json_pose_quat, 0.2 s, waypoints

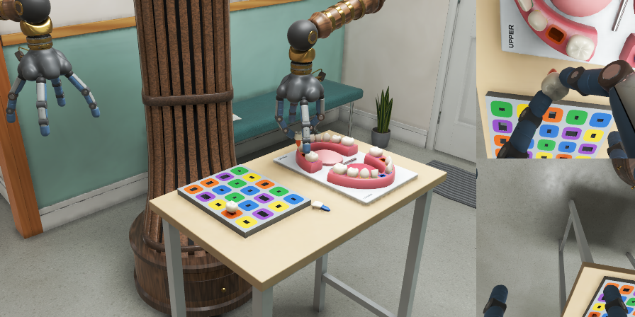R 557 -377 231, 0 0 -100, 0 100 0, 195, tips 0 -110 179, 109 0 179, 0 109 179, -109 0 179. L 557 301 130, 0 0 -100, 6 100 0, 20, tips 0 19 178, 116 0 177, -1 -20 178, -119 0 176. Base. Camera 1859 -44 689, -89 11 -43, 13 99 -2
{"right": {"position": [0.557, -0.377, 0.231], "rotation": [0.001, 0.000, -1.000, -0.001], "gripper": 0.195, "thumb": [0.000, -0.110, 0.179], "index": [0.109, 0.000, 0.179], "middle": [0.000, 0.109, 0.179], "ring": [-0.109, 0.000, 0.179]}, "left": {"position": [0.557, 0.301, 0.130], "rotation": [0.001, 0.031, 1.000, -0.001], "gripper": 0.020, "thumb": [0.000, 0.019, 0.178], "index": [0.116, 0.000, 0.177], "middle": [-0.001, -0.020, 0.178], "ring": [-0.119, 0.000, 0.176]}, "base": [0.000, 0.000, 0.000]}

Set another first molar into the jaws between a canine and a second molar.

{"left": {"position": [0.540, 0.322, 0.126], "rotation": [-0.001, -0.039, 0.999, 0.000], "gripper": 0.005, "thumb": [0.000, 0.007, 0.171], "middle": [0.000, 0.000, 0.167]}}
